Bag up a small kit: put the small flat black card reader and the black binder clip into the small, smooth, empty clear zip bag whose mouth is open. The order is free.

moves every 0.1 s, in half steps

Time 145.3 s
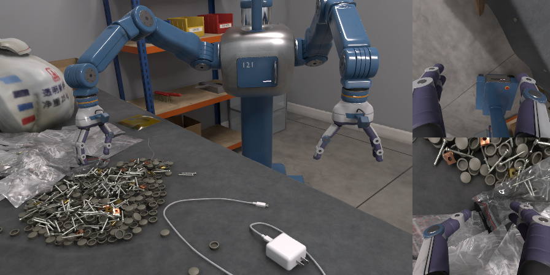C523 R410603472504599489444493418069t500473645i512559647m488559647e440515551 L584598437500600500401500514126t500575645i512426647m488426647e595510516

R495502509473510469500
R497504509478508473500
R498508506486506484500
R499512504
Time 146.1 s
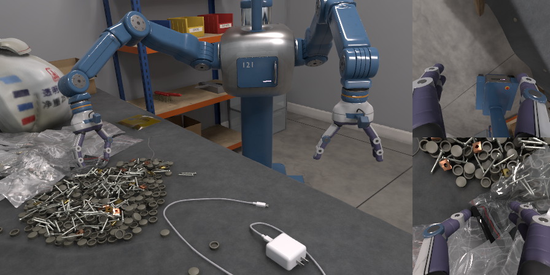C523 R409607471522594472437492423069t500473645i512559647m488559647e433520557 L584598437500600500401500514126t500575645i512426647m488426647e595510516

hold
Rt500500501
Rt500501500
hold
Rt500501500
Rt500501500
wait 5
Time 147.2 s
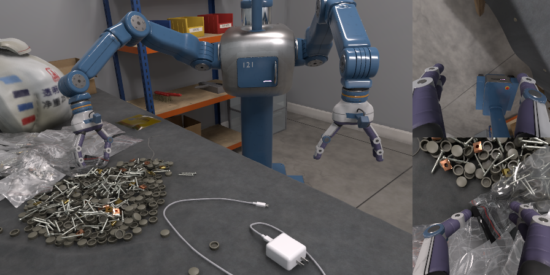C523 R409607472522594472437492423068t500474645i512559647m488559647e433520557 L584598437500600500401500514126t500575645i512426647m488426647e595510516

hold
hold
hold
hold
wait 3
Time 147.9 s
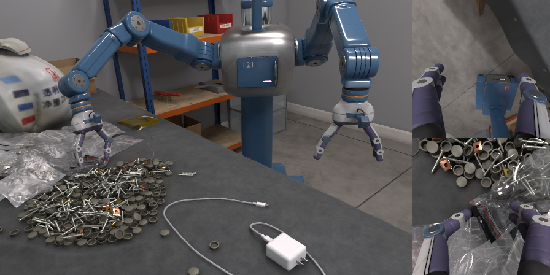C523 R409607472522594472437492423068t500474645i512559647m488559647e433520557 L584598437500600500401500514126t500575645i512426647m488426647e595510516

hold
hold
hold
hold
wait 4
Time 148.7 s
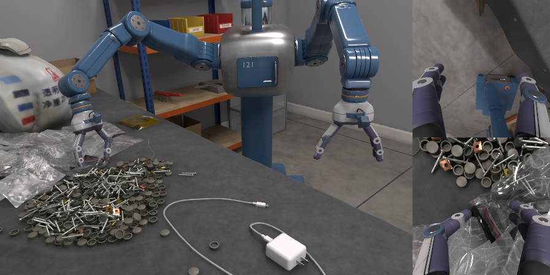C523 R409607472522594472437492423068t500474645i512559647m488559647e433520557 L584598437500600500401500514126t500575645i512426647m488426647e595510516

hold
hold
hold
R502502507500506500500
R502502505500508500500
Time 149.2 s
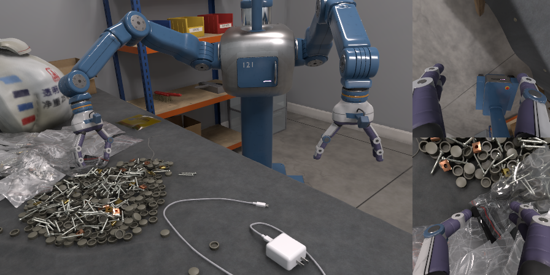C523 R409607472521594472436492424068t500475645i512559647m488559647e433519557 L584598437500600500401500514126t500575645i512426647m488426647e595510516

R502502505500506500500t500500501
Rt500499501
Rt500498501
Rt500496501
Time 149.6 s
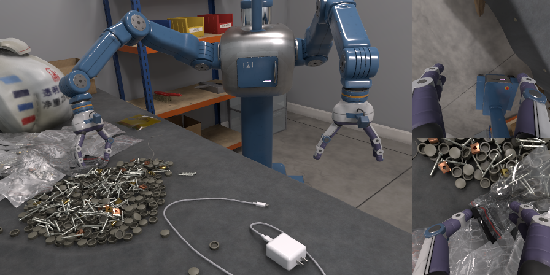C523 R409607471521593472435492425067t500475645i512559647m488559647e433519557 L584598437500600500401500514126t500575645i512426647m488426647e595510516

Rt500495500
Rt500494500
Rt500507501
Rt500507502
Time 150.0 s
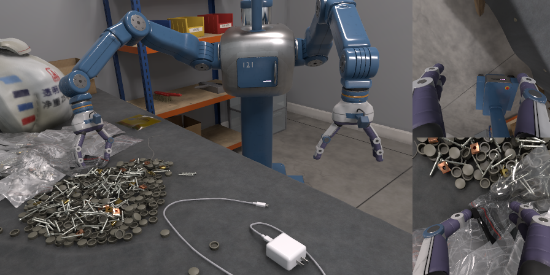C523 R410607471521593472435492425067t500475645i512559647m488559647e433519557 L584598437500600500401500514126t500575645i512426647m488426647e595510516

hold
hold
hold
hold
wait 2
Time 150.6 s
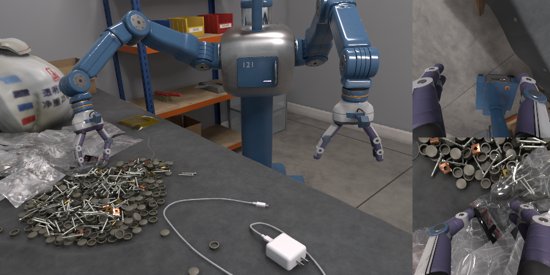C523 R410607471521593472434492425063t500479647i512559647m488559647e433519557 L584598437500600500401500514126t500575645i512426647m488426647e595510516

hold
hold
hold
hold
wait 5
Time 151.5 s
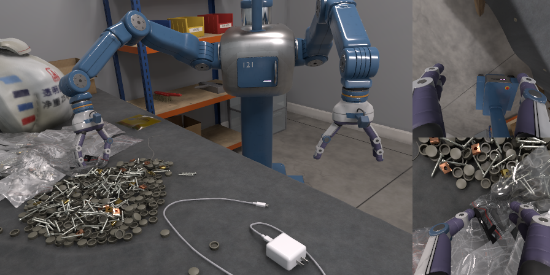C523 R410607471521593472434492425063t500479647i512559647m488559647e433519557 L584598437500600500401500514126t500575645i512426647m488426647e595510516

hold
hold
hold
hold
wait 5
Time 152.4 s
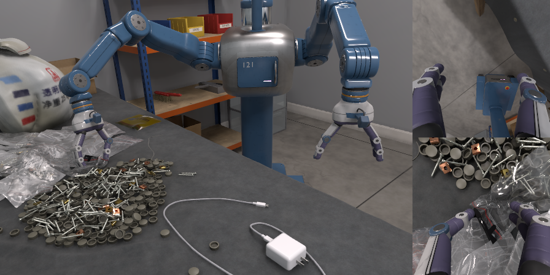C523 R410607471521593472434492425063t500479647i512559647m488559647e433519557 L584598437500600500401500514126t500575645i512426647m488426647e595510516

hold
hold
hold
hold
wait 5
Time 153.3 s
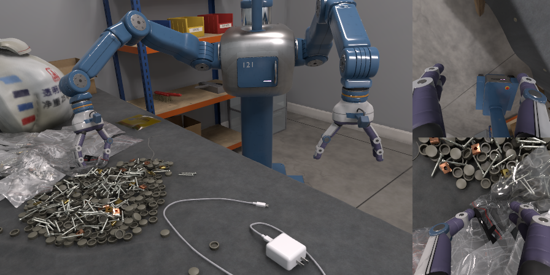C523 R410607471521593472434492425063t500479647i512559647m488559647e433519557 L584598437500600500401500514126t500575645i512426647m488426647e595510516

hold
hold
hold
hold
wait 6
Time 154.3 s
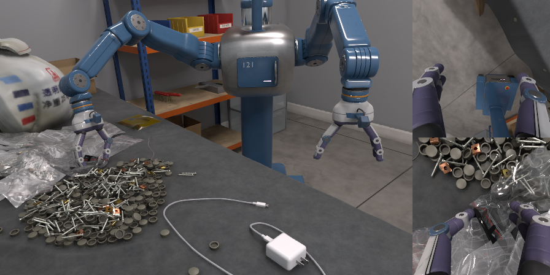C523 R410607471521593472434492425063t500479647i512559647m488559647e433519557 L584598437500600500401500514126t500575645i512426647m488426647e595510516

hold
hold
hold
hold
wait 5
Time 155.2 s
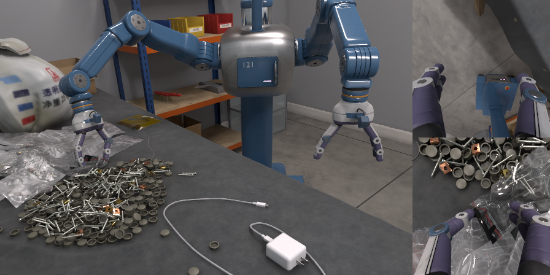C523 R410607471521593472434492425063t500479647i512559647m488559647e433519557 L584598437500600500401500514126t500575645i512426647m488426647e595510516

hold
hold
hold
hold
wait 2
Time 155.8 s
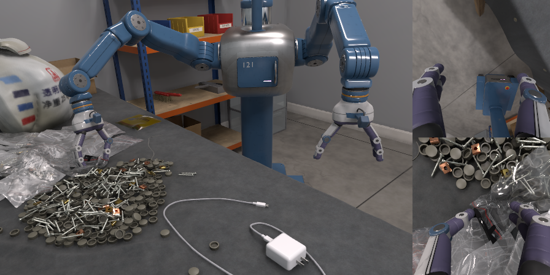C523 R410607471521593472434492425063t500479647i512559647m488559647e433519557 L584598437500600500401500514126t500575645i512426647m488426647e595510516

hold
hold
hold
hold
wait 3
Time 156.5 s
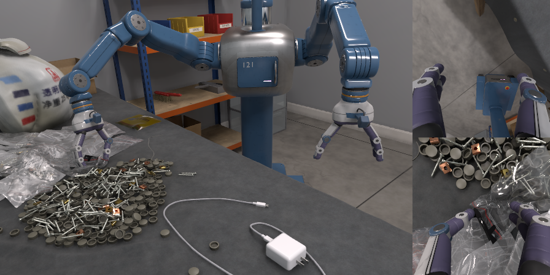C523 R410607471521593472434492425063t500479647i512559647m488559647e433519557 L584598437500600500401500514126t500575645i512426647m488426647e595510516

hold
hold
hold
hold
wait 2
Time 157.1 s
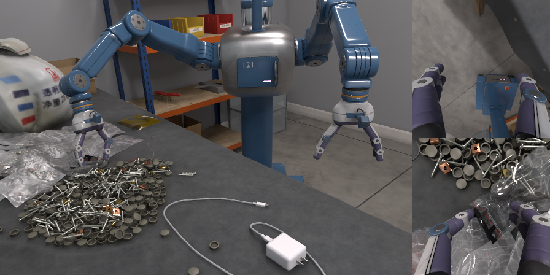C523 R410607471521593472434492425063t500479647i512559647m488559647e433519557 L584598437500600500401500514126t500575645i512426647m488426647e595510516

hold
hold
hold
hold
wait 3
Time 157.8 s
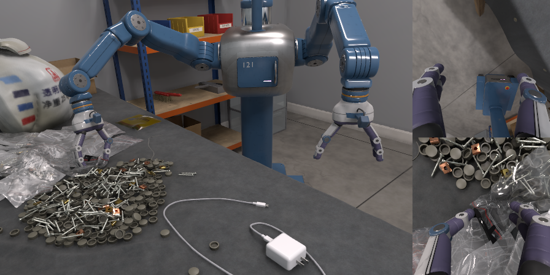C523 R410607471521593472434492425063t500479647i512559647m488559647e433519557 L584598437500600500401500514126t500575645i512426647m488426647e595510516

hold
hold
hold
hold
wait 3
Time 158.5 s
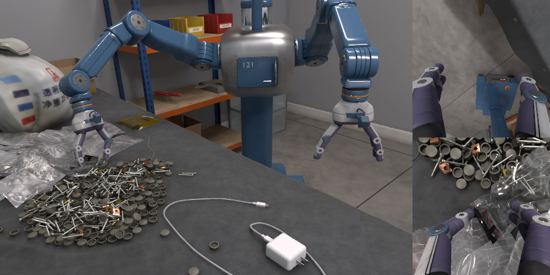C523 R410607471521593472434492425063t500479647i512559647m488559647e433519557 L584598437500600500401500514126t500575645i512426647m488426647e595510516

hold
hold
hold
hold
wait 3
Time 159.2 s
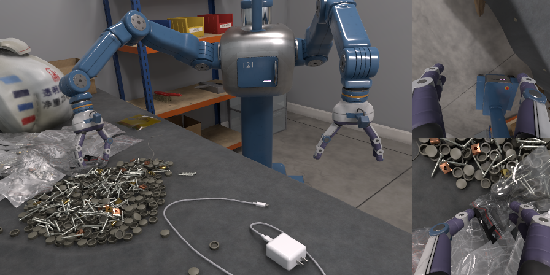C523 R410607471521593472434492425063t500479647i512559647m488559647e433519557 L584598437500600500401500514126t500575645i512426647m488426647e595510516

hold
hold
hold
hold
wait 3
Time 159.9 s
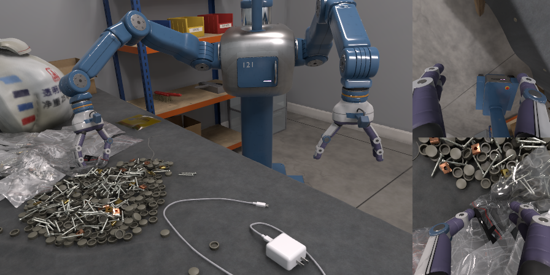C523 R410607471521593472434492425063t500479647i512559647m488559647e433519557 L584598437500600500401500514126t500575645i512426647m488426647e595510516

hold
hold
hold
hold
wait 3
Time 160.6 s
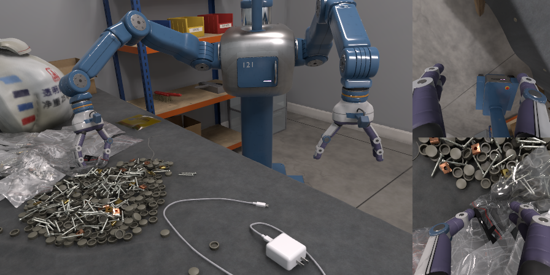C523 R410607471521593472434492425063t500479647i512559647m488559647e433519557 L584598437500600500401500514126t500575645i512426647m488426647e595510516

hold
hold
hold
hold
R499504504502504501500
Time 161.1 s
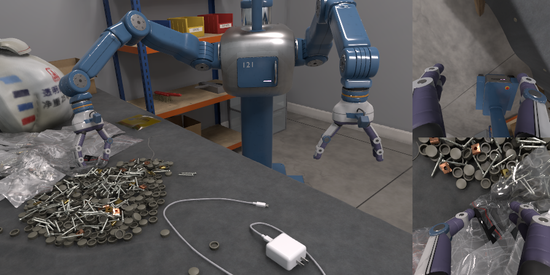C523 R410607471521593472434492425063t500479647i512559647m488559647e433519557 L584598437500600500401500514126t500575645i512426647m488426647e595510516

R499504502502506501500
hold
hold
hold
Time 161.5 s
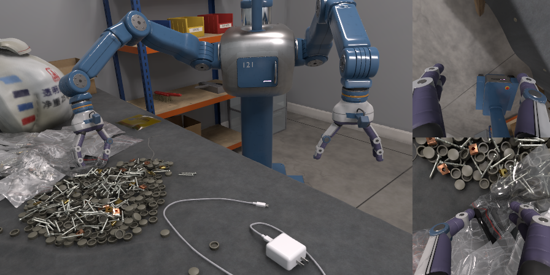C523 R410607471521594472433493426063t500480647i512559647m488559647e433519557 L584598437500600500401500514126t500575645i512426647m488426647e595510516

hold
Rt500510499
Rt500508500
R500502506
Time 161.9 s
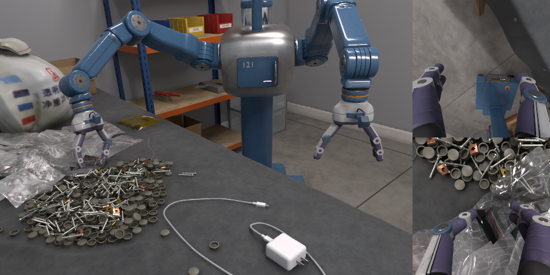C523 R410607471521594472433493426057t500486647i512559647m488560647e433519557 L584598437500600500401500514126t500575645i512426647m488426647e595510516

hold
Rt500503500
Rt500504500
Rt500505500
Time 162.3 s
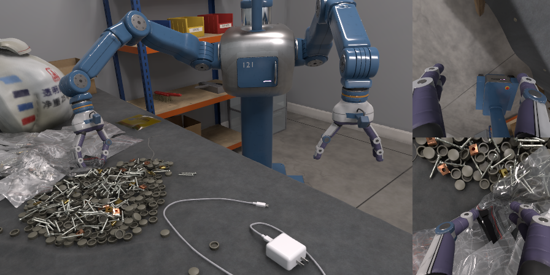C523 R410607471521594472433493426054t500488647i512559647m488560647e433519557 L584598437500600500401500514126t500575645i512426647m488426647e595510516

Rt500505500
hold
hold
hold
